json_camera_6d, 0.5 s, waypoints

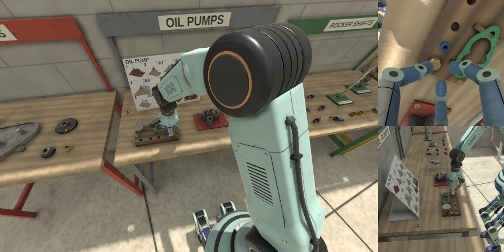R -97 15 697, -5 53 85, -18 -84 51, 28, tips 0 -22 147, 19 11 146, -19 11 146. Base. Camera 633, 0 -61 -79
{"arm": {"position": [-0.097, 0.015, 0.697], "rotation": [-0.982, 0.129, -0.137, -0.182, -0.838, 0.514], "gripper": 0.028, "thumb": [0.000, -0.022, 0.147], "index": [0.019, 0.011, 0.146], "middle": [-0.019, 0.011, 0.146]}, "base": [0.000, 0.000, 0.000]}

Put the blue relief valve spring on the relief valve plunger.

{"arm": {"position": [-0.127, 0.045, 0.717], "rotation": [-0.983, 0.143, -0.115, -0.184, -0.783, 0.594], "gripper": 0.028, "thumb": [0.000, -0.022, 0.147], "index": [0.019, 0.011, 0.146], "middle": [-0.019, 0.011, 0.146]}, "base": [0.000, 0.000, 0.000]}
